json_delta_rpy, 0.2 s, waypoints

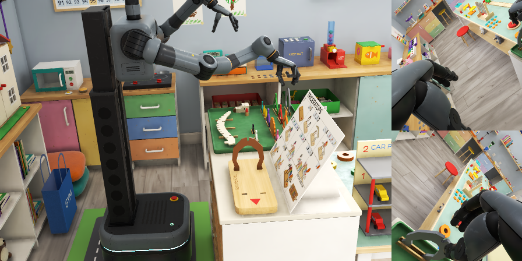R 742 43 159, 10 -17 -98, 99 5 9, 31, tips 17 23 123, 26 70 125, 6 70 125, -13 40 67. L 467 386 358, 0 0 -100, -100 0 0, 96, tips 17 13 122, 29 -106 123, 6 -107 125, -18 -107 121. Base. Camera 344 -1961 814, -2 92 -40, 100 0 -6

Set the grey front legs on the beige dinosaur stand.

{"right": {"position": {"x": -0.1, "y": 0.1, "z": -20.3}, "rotation": {"roll": 0.3, "pitch": -0.3, "yaw": 0.0}, "grip": 0.22, "thumb": {"thumb_x": 0.0, "thumb_y": 5.1, "thumb_z": 0.0}, "index": {"index_x": 0.0, "index_y": -5.0, "index_z": 0.0}, "middle": {"middle_x": 0.0, "middle_y": -6.0, "middle_z": 0.0}, "ring": {"ring_x": 0.0, "ring_y": 0.0, "ring_z": 0.1}}, "left": {"position": {"x": 0.0, "y": 0.3, "z": -0.2}}}
